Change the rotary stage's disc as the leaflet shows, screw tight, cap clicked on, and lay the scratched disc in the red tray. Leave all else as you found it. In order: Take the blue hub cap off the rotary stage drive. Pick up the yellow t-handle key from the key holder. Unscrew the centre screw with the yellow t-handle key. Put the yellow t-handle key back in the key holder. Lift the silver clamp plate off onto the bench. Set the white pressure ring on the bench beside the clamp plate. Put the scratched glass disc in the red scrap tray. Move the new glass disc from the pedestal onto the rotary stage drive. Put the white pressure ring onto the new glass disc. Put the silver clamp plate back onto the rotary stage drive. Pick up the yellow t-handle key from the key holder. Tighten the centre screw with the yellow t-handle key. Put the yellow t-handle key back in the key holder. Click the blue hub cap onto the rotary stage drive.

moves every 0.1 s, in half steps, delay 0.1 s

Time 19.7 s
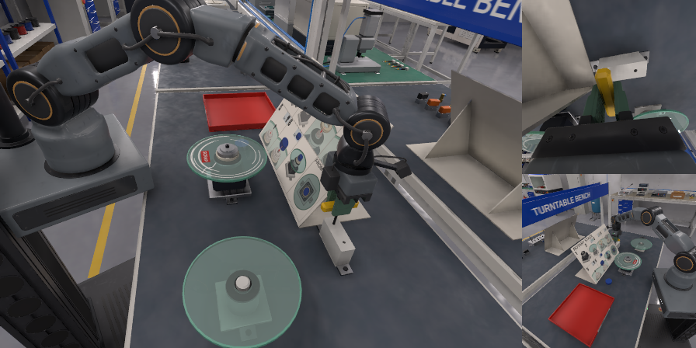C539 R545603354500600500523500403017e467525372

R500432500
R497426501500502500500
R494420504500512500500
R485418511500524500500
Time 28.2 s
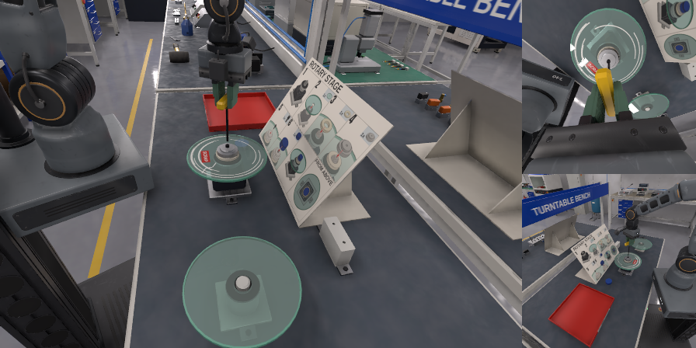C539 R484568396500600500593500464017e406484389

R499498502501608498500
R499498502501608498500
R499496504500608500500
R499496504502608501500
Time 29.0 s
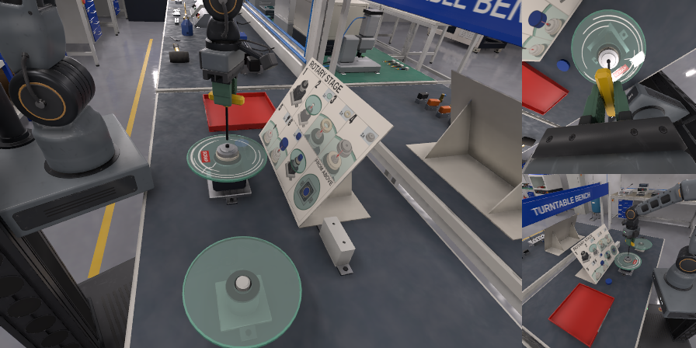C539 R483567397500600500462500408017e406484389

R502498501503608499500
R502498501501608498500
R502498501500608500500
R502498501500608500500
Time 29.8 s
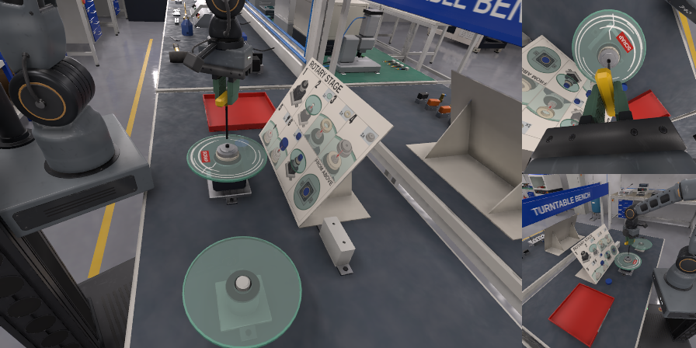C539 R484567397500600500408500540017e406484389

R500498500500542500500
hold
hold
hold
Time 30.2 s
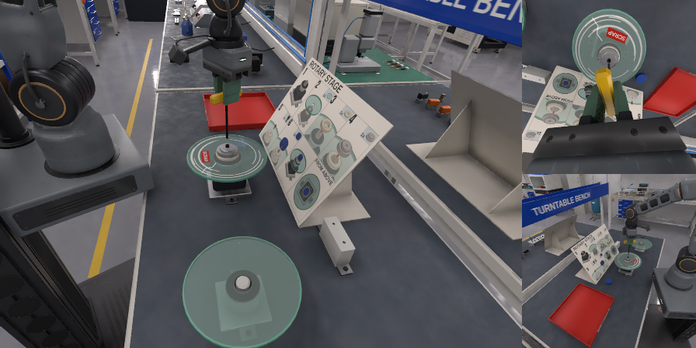C539 R484566397500600500431500572017e406484389

R500510500
R500518500
R500520500
R500516500
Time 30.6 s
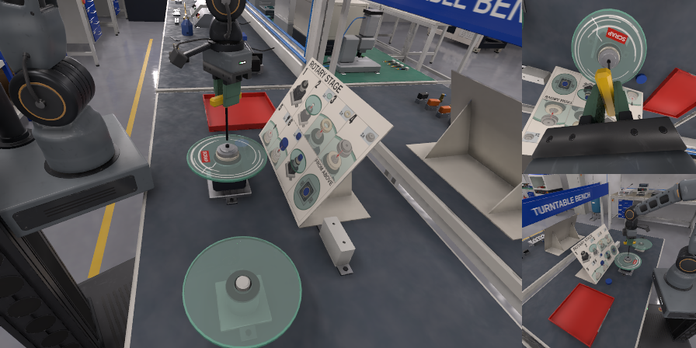C539 R484568397500600500430500572017e407484389

R500512500
R500508500
R500506500
R500506500500494500500
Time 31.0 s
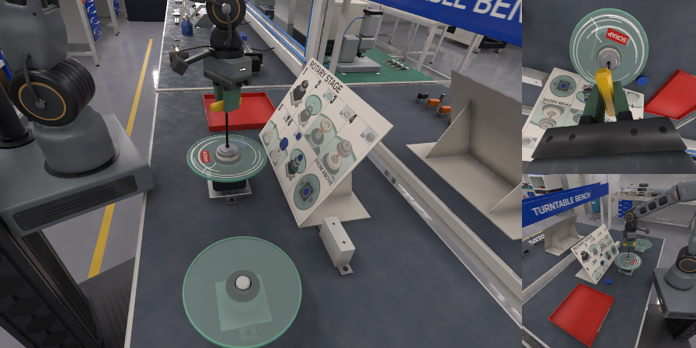C539 R484571397500600500430500572017e408484389

R500504500500458500500
R497502501500418500500
R497500501500400500500
R498500499500396500500
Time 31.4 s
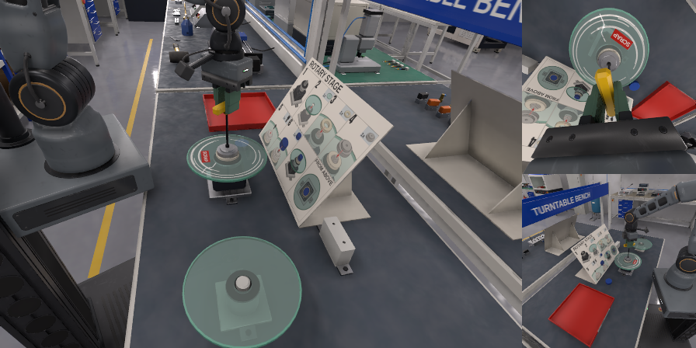C539 R484572397500600500412500548017e408484389

R498500499499394502500
R498500499499396502500
R498500499499396502500
R499500497500394500500
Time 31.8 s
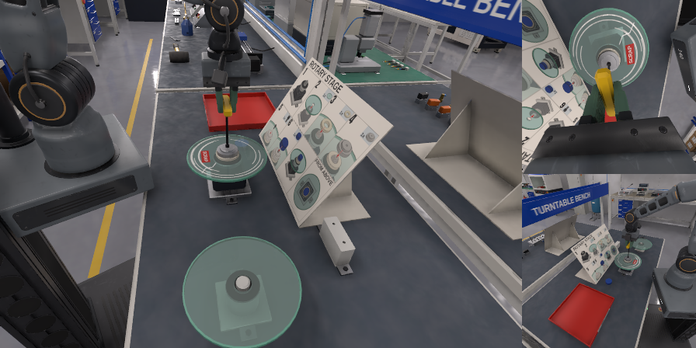C539 R483572397500600500404500473017e408484389

R499500497500394500500
R499500497498394499500
R499500497498396499500
R501500498498396499500
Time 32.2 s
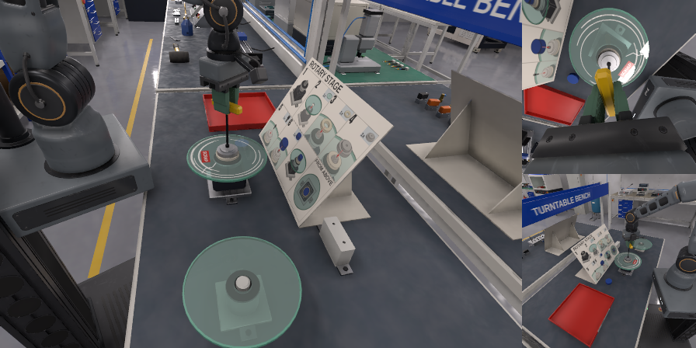C539 R483572397500600501451500413017e408484389

R501500498497394501500
R501500498497394501500
R501500496498396499500
R501500496500396500500
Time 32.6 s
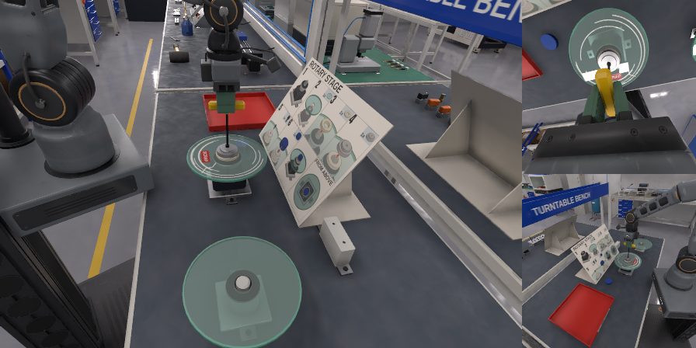C539 R483572397500600500526500403017e408484389

R503500497500394500500
R503500499498396499500
R503500499498396499500
R503500499498394499500
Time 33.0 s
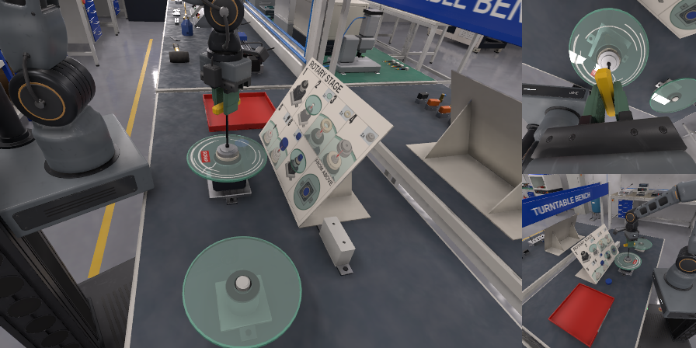C539 R483572396500600500586501448017e408484389

R504500500498394499500
R502500501498394499500
R502500501498394499500
R502500501500396500500
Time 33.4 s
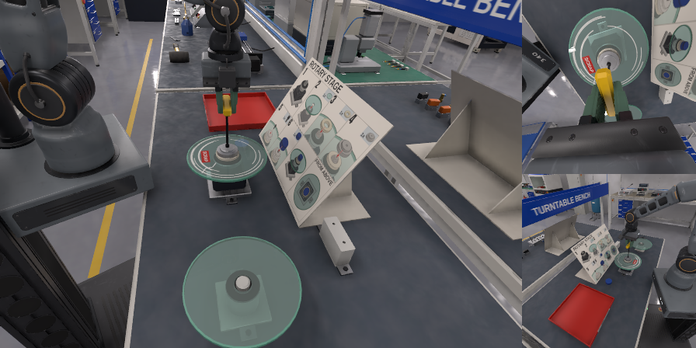C539 R484572396500600500597500524017e408484389

R502500501500396500500
R501500503500396500500
R501500503500396500500
R501500503500404500500
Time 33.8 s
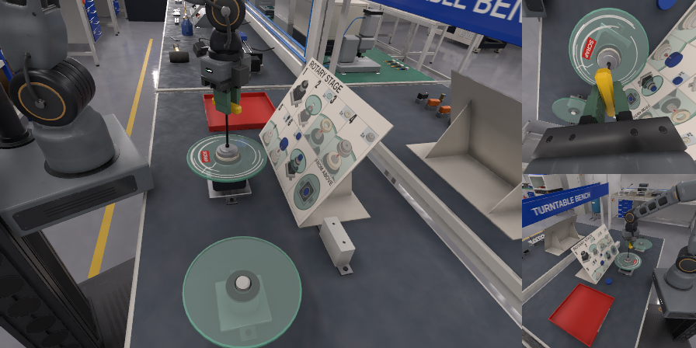C539 R484572397500600500554500584017e409484389

R502498501500454500500
R500494500500506500500
R500486500501528498500
R500480500501536498500
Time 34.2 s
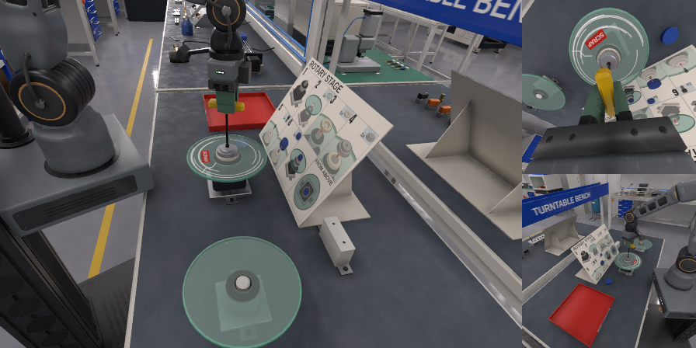C539 R484571397500600500520500598017e409484389

R501486498500562500500
R499496497502590501500
R499500497502604501500
R498498499500606500500
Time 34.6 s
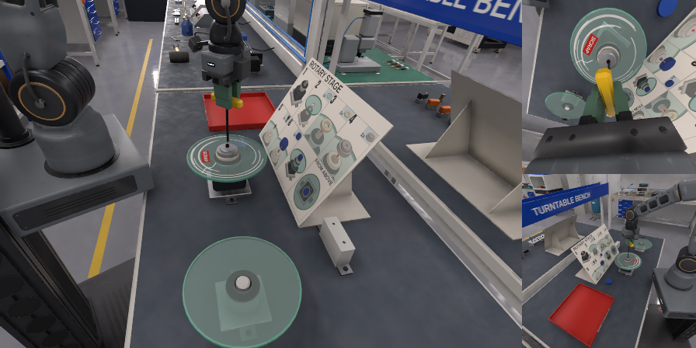C539 R484569397500600500561500579017e407484389

R498498499500608500500
R498498499500606500500
R498498499500608500500
R498496499500608500500
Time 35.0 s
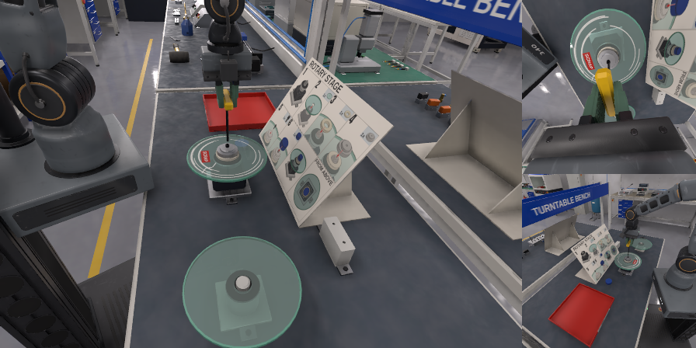C539 R484568396500600500599500513017e407484389

R498498499500608500500
R497498501501606498500
R497498501501608498500
R499496502502608501500
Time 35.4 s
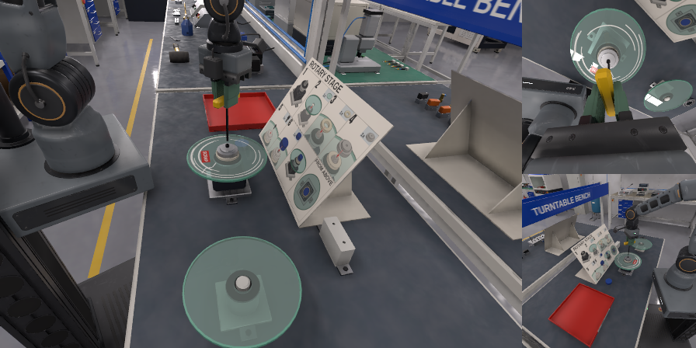C539 R483568396500600500579500438017e406484389

R499498502502608501500
R499498502500608500500
R499498502501608498500
R499498502501608498500
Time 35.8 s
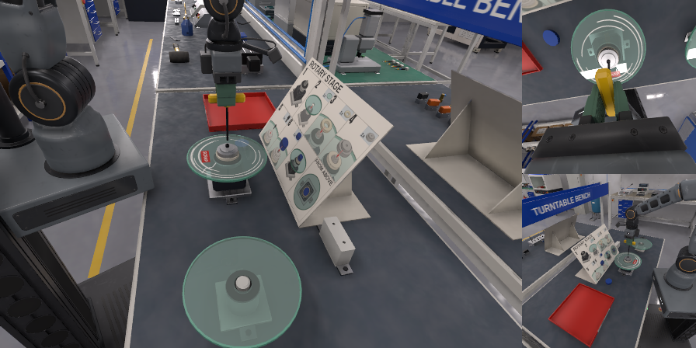C539 R483568397500600500511500401017e406484389

R499498502500608500500
R501498503500608500500
R501498503501610498500
R502498501503608499500
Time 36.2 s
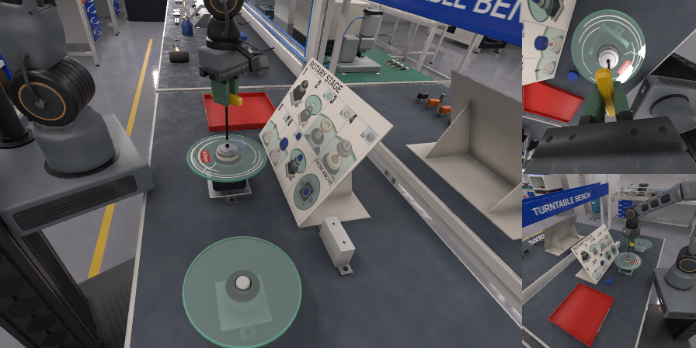C539 R483567397500600500437500423017e406484389

R502496501502606501500
R502496501500608500500
R502498501500608500500
R502498501501610498500
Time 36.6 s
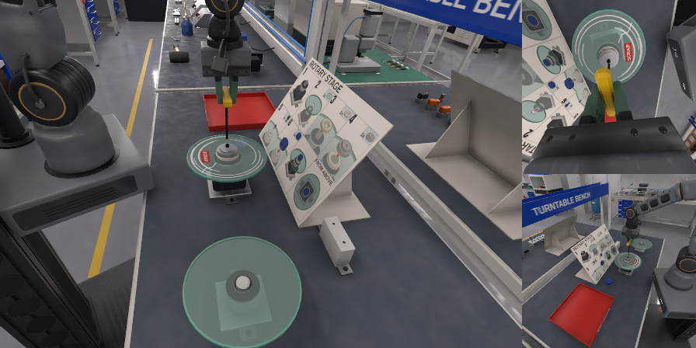C539 R484567397500600500400500491017e406484389

R503498499501608498500
R503498499500600500500
R502498501500564500500
hold
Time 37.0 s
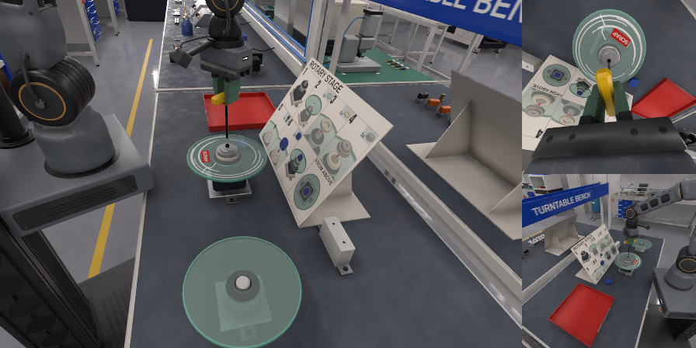C539 R484566397500600500423500564017e406484389

hold
R500500500500500500500
hold
R500502500
R500510500
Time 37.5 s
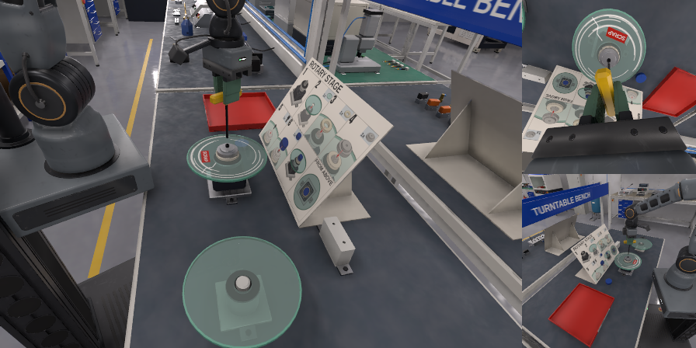C539 R484566397500600500430500572017e406484389

R500518500
R500518500
R500516500
R498512499
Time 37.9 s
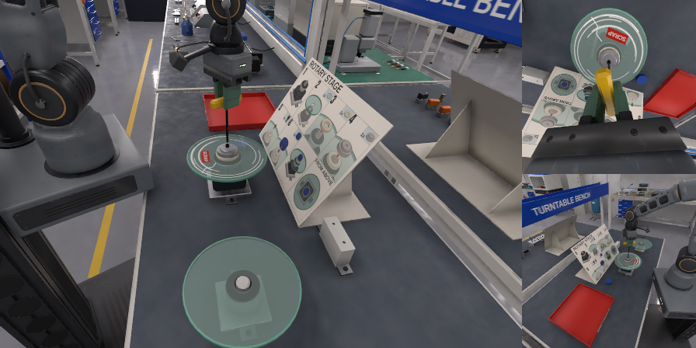C539 R484569397500600500430500572017e407484389

R500510500
R500506500
R500506500500494500500
R500502500500458500500
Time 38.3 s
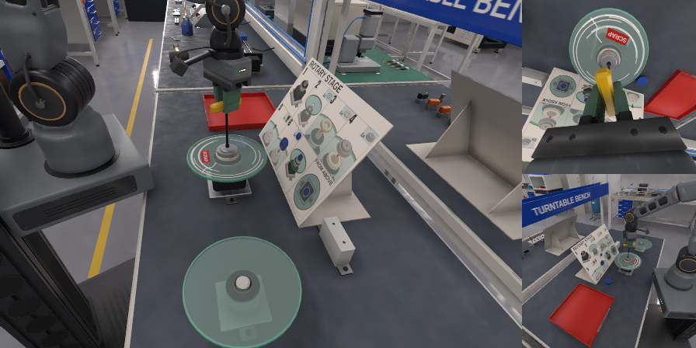C539 R484572397500600500430500571017e408484389

R500500500500418500500
R497500501500400500500
R497500501500396500500
R498500499499394502500
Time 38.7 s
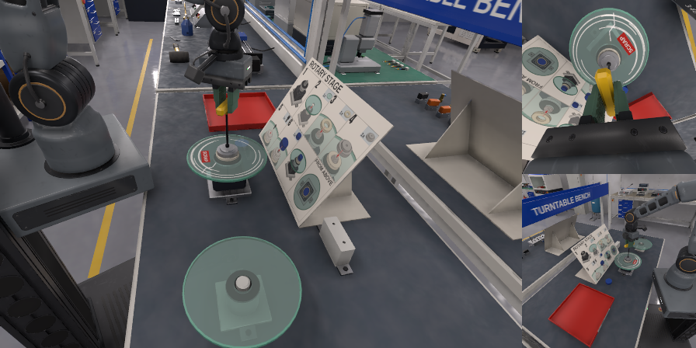C539 R484572397500600500402500521017e408484389

R498500499499396502500
R498500499500396500500
R496500499500396500500
R499500497497396501500
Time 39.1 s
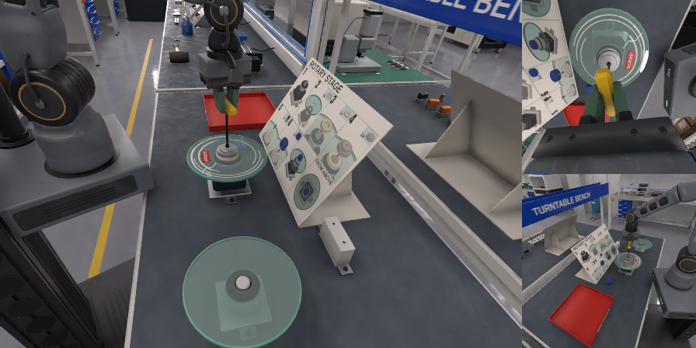C539 R483572397500600500416500446017e408484389

R499500497497396501500
R499500497499396502500
R500500496499396502500
R499500497497394501500
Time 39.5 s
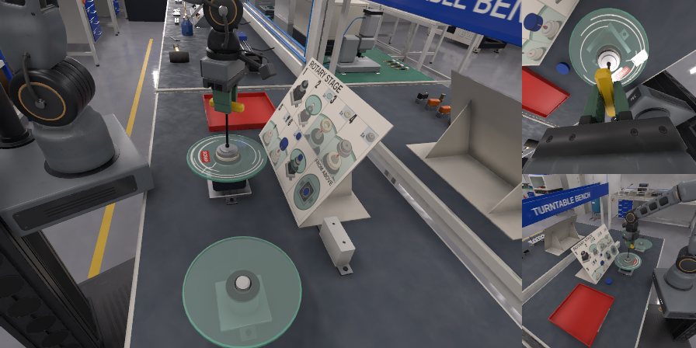C539 R483572397500600500476500403017e408484389

R501500498498394499500
R501500496498394499500
R501500496497394501500
R503500497497396501500
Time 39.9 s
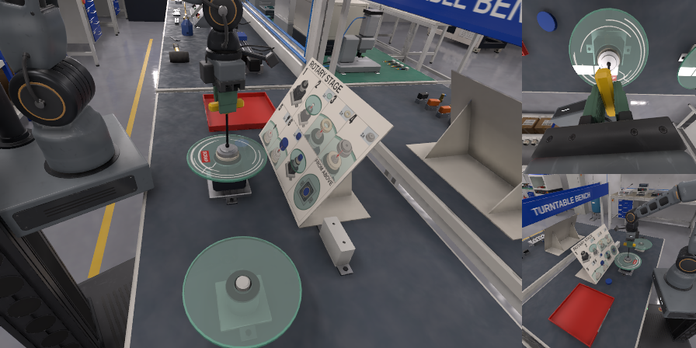C539 R483572397500600500552500415017e408484389

R503500499498396499500
R503500499498396499500
R503500499498394499500
R503500499500394500500
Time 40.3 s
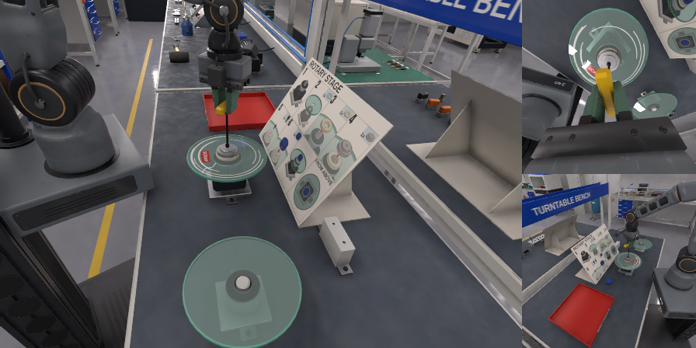C539 R483572396500600500597500475017e408484389

R503500499500394500500
R502500501498396499500
R504500501498396499500
R504500501500396500500
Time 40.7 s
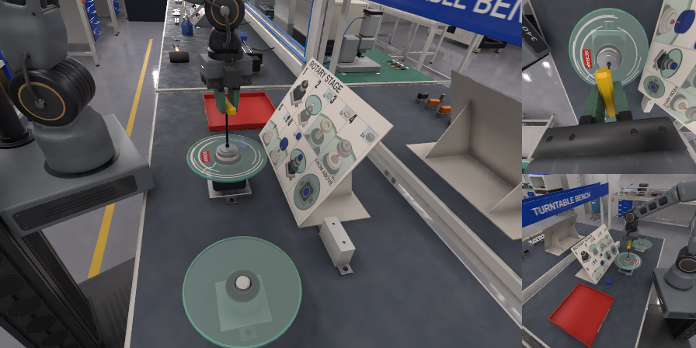C539 R484572396500600500587500550017e408484389

R502500501500394500500
R501500503498394499500
R501500503498404499500
R502498501500454500500
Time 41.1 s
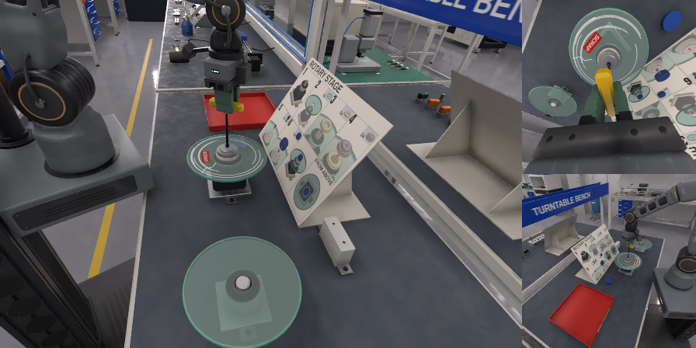C539 R484572397500600500527500596017e409484389

R501494498500508500500
R501486498501530498500
R500480500501534498500
R498486499500560500500
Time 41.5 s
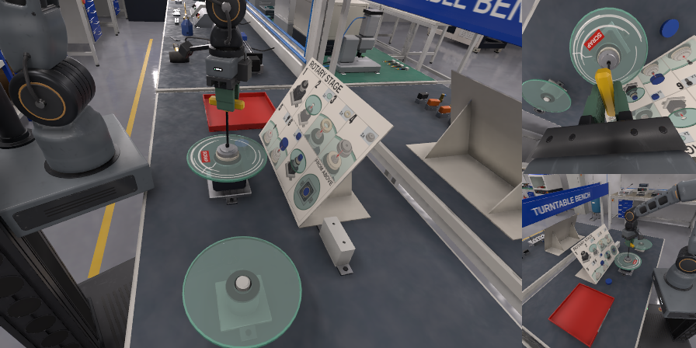C539 R484570397500600500529500596017e408484389

R498494499500590500500
R499498497500604500500
R499498497500606500500
R499498497500608500500
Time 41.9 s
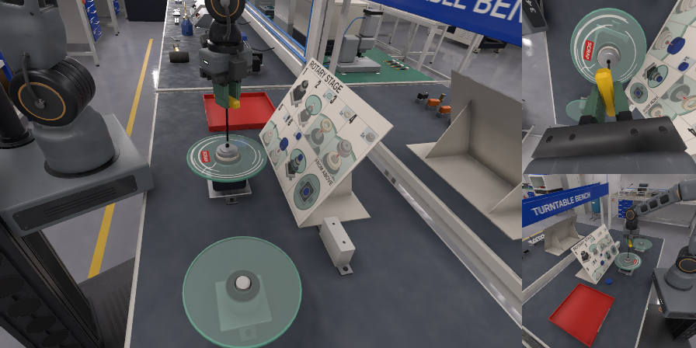C539 R484568396500600500581500559017e407484389

R498498499500608500500
R498498499501608498500
R497498501501608498500
R497498501502608501500
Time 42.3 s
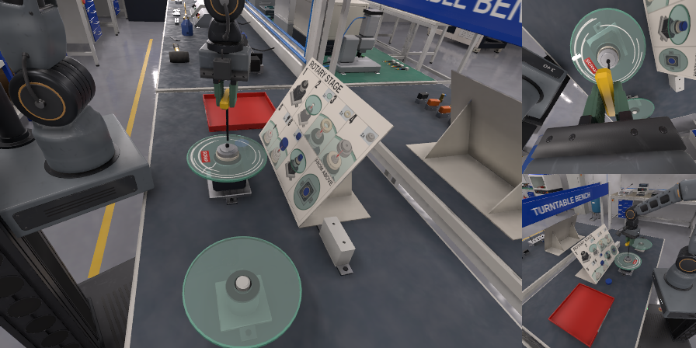C539 R484568396500600500599500483017e406484389

R497498501502608501500
R498498499500608500500
R497498501500608500500
R499498504501606498500
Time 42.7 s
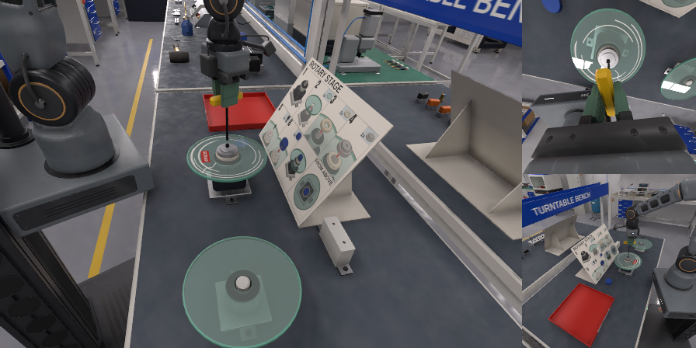C539 R483567396500600500557500418017e406484389

R499498502501608498500
R499498502500608500500
R499498502502608501500
R501498503501608498500
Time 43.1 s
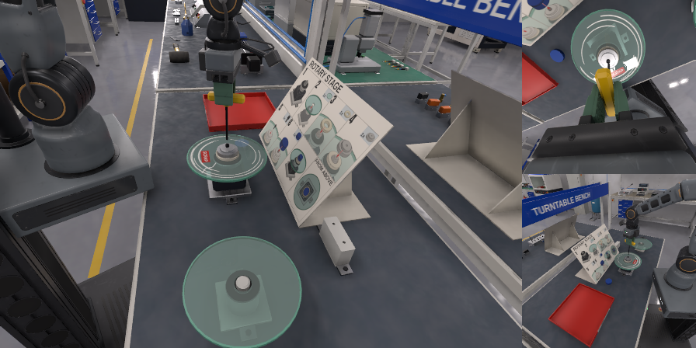C539 R483567397500600500481500402017e406484389

R501496503501608498500
R501496503500608500500
R501498503502608501500
R502500501501608498500
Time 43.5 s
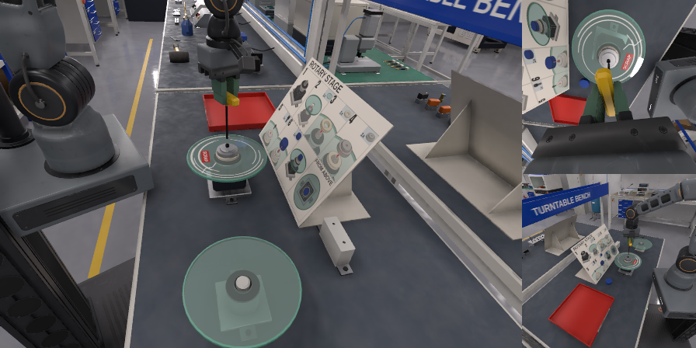C539 R483567397500600500416500445017e405484389

R502498501501608498500
R502496501500608500500
R504498500500608500500
R504498500501608498500
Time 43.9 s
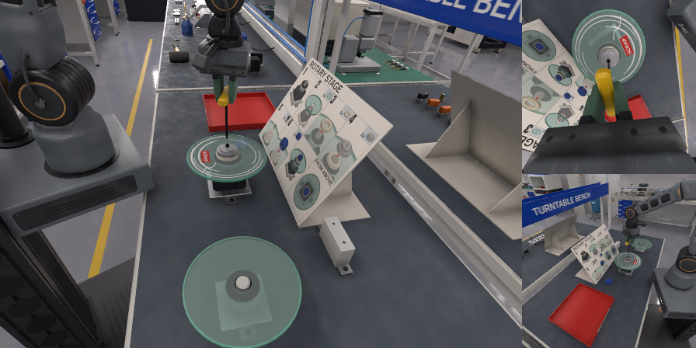C539 R484566397500600500402500521017e406484389

R503498499501602498500
R500498500500564500500
hold
hold
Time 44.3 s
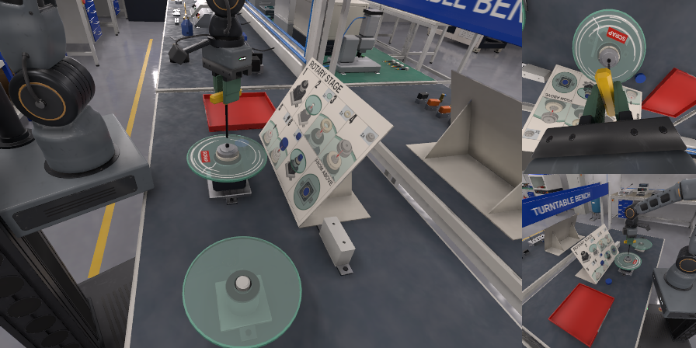C539 R484566397500600500430500572017e406484389

R500500500500500500500
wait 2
R500510500
R500518500
R500520500
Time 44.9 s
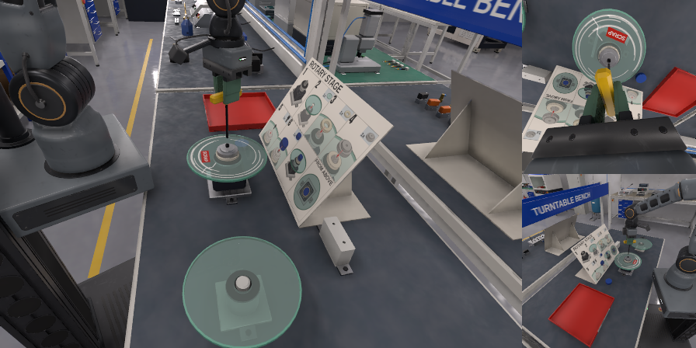C539 R484567397500600500430500572017e406484389

R500516500
R500512500
R500508500
R500506500
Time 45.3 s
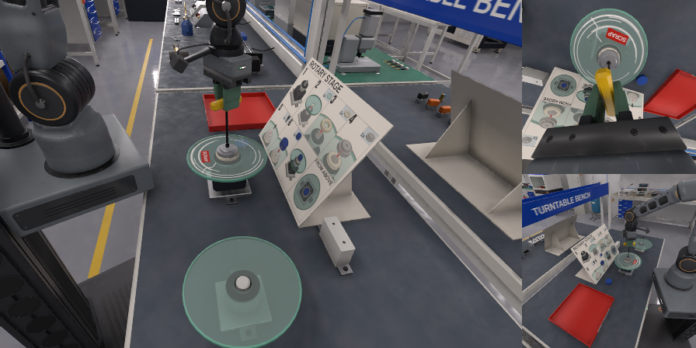C539 R484570397500600500430500572017e408484389

R500506500501494498500
R500504500500458500500
R498500499500418500500
R497500501500398500500
